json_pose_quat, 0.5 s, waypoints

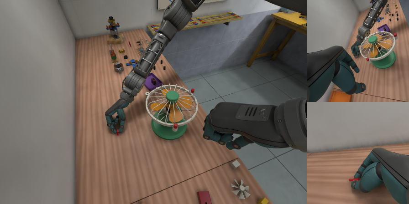R 620 -45 13, 13 67 -73, 98 -19 0, 1, tips 16 33 125, 16 56 126, 6 43 73, -10 40 65. L 386 213 269, 0 1 -100, -53 85 1, 18, tips 15 -23 125, 15 -70 125, 6 -43 74, -10 -40 66. Base. Camera 568 296 560, -21 -61 -76, -94 34 -1
{"right": {"position": [0.620, -0.045, 0.013], "rotation": [0.236, -0.718, -0.591, -0.282], "gripper": 0.001, "thumb": [0.016, 0.033, 0.125], "index": [0.016, 0.056, 0.126], "middle": [0.006, 0.043, 0.073], "ring": [-0.010, 0.040, 0.065]}, "left": {"position": [0.386, 0.213, 0.269], "rotation": [0.001, 0.273, -0.962, -0.003], "gripper": 0.018, "thumb": [0.015, -0.023, 0.125], "index": [0.015, -0.070, 0.125], "middle": [0.006, -0.043, 0.074], "ring": [-0.010, -0.040, 0.066]}, "base": [0.000, 0.000, 0.000]}

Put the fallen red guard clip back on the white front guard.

{"right": {"position": [0.617, -0.045, 0.043], "rotation": [0.226, -0.717, -0.602, -0.268], "gripper": 0.000, "thumb": [0.016, 0.041, 0.123], "index": [0.017, 0.049, 0.124], "middle": [0.007, 0.044, 0.067], "ring": [-0.010, 0.040, 0.059]}, "left": {"middle": [0.006, -0.043, 0.073], "ring": [-0.010, -0.040, 0.065]}}
